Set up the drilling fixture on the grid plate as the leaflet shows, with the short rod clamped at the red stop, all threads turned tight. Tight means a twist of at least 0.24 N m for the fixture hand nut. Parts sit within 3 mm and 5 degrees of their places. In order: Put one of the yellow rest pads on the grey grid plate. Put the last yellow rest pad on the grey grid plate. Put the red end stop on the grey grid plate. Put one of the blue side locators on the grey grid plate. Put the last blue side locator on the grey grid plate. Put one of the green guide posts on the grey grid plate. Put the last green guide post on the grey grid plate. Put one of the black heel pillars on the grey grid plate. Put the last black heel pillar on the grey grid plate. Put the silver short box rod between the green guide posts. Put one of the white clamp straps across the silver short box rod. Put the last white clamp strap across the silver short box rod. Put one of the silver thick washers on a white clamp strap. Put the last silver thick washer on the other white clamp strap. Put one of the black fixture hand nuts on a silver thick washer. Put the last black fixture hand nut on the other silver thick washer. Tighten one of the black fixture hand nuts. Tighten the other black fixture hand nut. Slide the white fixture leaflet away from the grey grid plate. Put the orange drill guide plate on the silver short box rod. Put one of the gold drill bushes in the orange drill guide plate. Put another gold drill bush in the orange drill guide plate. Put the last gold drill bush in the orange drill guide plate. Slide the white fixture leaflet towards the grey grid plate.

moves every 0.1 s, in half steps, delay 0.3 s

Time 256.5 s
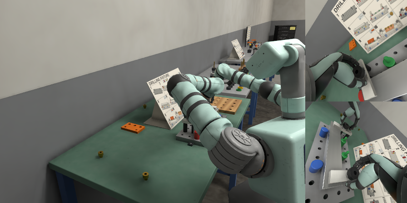C521 R577617557499600500407499463042t513512605i520567605m505566605e638585509 L546617505501600500597499476042t513488605i520433605m506434605e525556441

hold
R501498494
L497498496
hold
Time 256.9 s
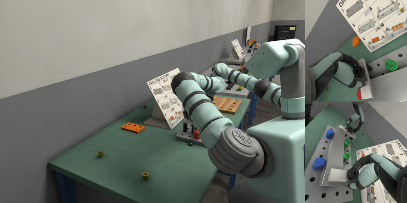C521 R577617557500600500410500457042t513512605i520567605m505566605e634583508 L547617505500600501599500483042t513488605i520433605m506434605e527555442

hold
hold
R501496494500502500500t500505500i500495500m500495500 L498496495500502500500t500495500i500505500m500505500
R501496494500506500500t500511500i500489500m500490500 L498496495500506500500t500489500i500511500m500510500
R502496492500510500500t500503500i500498500m500499500 L500496496500508500500t500496499i500502500m500501500
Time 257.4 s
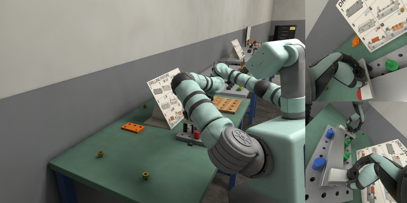C521 R577617557500600500410500457042t513512605i520567605m505566605e633583508 L546617505500600500599500483042t513488605i520433605m506434605e527555442

R502498492500514500500t501510498i500496499m500496499 L501496498500512500500t500488498i499505499m500505499e485518503
R501498494500520500500t502518495i499492498m500493497 L501496498500522500500t501483495i499507498m499507497
R500496496500532500500t502522493i499489497m499490496 L499496497500532500500t501481495i499510498m499510497
R500496496500560500500m499490497 L499496497500546500500t501481495i499510498m500511497
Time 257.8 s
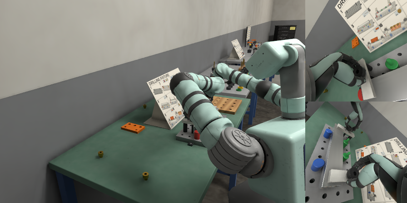C521 R577617557500600500407500462032t512517605i520562606m505562605e636584508 L546617505500600500598500478031t513483605i520439606m506438605e526555441

R500496496500584500500t502522494i499489498m499489497e586498504 L499496497500558500500t501480494i499511498m500511497
R500496496502594501500 L499496497501564498500
R500496496502596501500 L499496497501566498500
R500496496501596503500t503521493i498489497 L499496497500566500500i499510497
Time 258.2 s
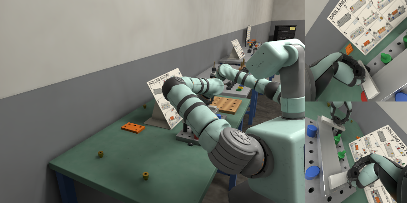C521 R577617557501600500400501498028t512520604i520560605m505561604e649587510 L546617505500600500587500451027t513480604i520440605m505440605e518559439

R501496498501590503500 L499496497500562500500
R501496498500556500500 L499496497501538498500
R503496499500520500500t506521493m500488496
L503496499500502500500t497479494m501508497
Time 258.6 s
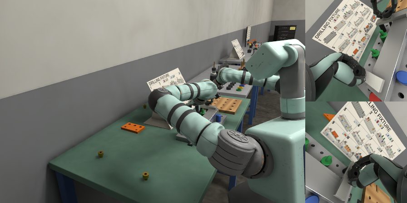C521 R576617556500600500424500564028t510521604i520560605m505561605e661581509 L546617505500600500553500415027t515480604i520440605m504441605e505567434

hold
R504496497501504498500t508523493i498488497m499486496 L502496496500504500500t497477492i499511497m501509496
R504496497501524498500t508524492m499486495 L502496496500524500500t497476491m500510496
R502496496500546500500t508525492i498487497m499485495 L504496497500544500500i499512497
